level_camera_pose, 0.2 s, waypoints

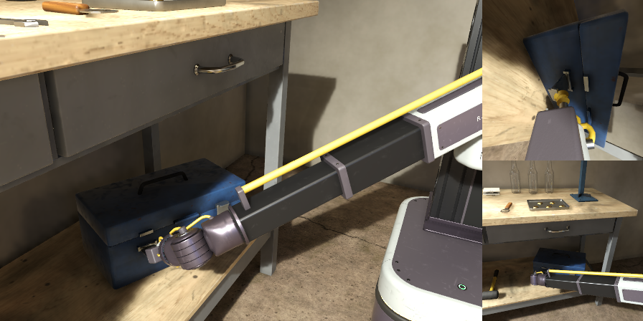R -192 580 808, -54 51 67, -32 -86 39, 40. Camera 682, 1 40 92, 100 -2 0
R452645452446551567468414539040

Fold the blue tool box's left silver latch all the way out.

R453650451448557564464418544040
